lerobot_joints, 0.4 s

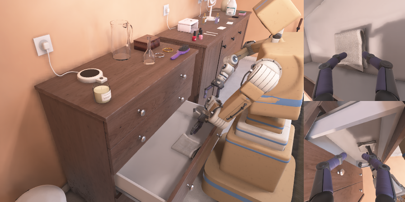R joints 65 48 -88 117 -34 -23 -24, 384 -107 217, 24 60 -77, -93 38 0, 38, tips 0 -28 146, 0 27 147. L joints 37 2 -77 74 6 -100 147, 373 133 84, 27 46 -85, -7 -87 -49, 38, tips 0 28 146, 0 -27 147. Torso joints 214. Camera 28 1172 1020, 45 -70 -55, -84 -54 1
{"right_j1.pos": 64.9, "right_j2.pos": 47.8, "right_j3.pos": -87.6, "right_j4.pos": 117.0, "right_j5.pos": -33.6, "right_j6.pos": -22.6, "right_j7.pos": -24.2, "right_grip.pos": 30, "right_thumb_x.pos": 0.0, "right_thumb_y.pos": -27.7, "right_thumb_z.pos": 146.2, "right_index_x.pos": 0.0, "right_index_y.pos": 26.9, "right_index_z.pos": 146.5, "left_j1.pos": 36.7, "left_j2.pos": 2.1, "left_j3.pos": -77.3, "left_j4.pos": 73.5, "left_j5.pos": 5.8, "left_j6.pos": -99.7, "left_j7.pos": 146.9, "left_grip.pos": 30, "left_thumb_x.pos": 0.0, "left_thumb_y.pos": 27.8, "left_thumb_z.pos": 146.1, "left_index_x.pos": 0.0, "left_index_y.pos": -26.9, "left_index_z.pos": 146.6, "t1.pos": 214.4}

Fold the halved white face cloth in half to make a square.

{"right_j1.pos": 64.9, "right_j2.pos": 47.8, "right_j3.pos": -87.6, "right_j4.pos": 117.0, "right_j5.pos": -33.6, "right_j6.pos": -22.6, "right_j7.pos": -24.2, "right_grip.pos": 30, "right_thumb_x.pos": 0.0, "right_thumb_y.pos": -27.8, "right_thumb_z.pos": 146.4, "right_index_x.pos": 0.0, "right_index_y.pos": 27.2, "right_index_z.pos": 146.6, "left_j1.pos": 26.7, "left_j2.pos": 13.8, "left_j3.pos": -53.9, "left_j4.pos": 106.4, "left_j5.pos": 2.8, "left_j6.pos": -105.4, "left_j7.pos": 133.2, "left_grip.pos": 30, "left_thumb_x.pos": 0.0, "left_thumb_y.pos": 27.6, "left_thumb_z.pos": 146.1, "left_index_x.pos": 0.0, "left_index_y.pos": -26.8, "left_index_z.pos": 146.7, "t1.pos": 214.5}
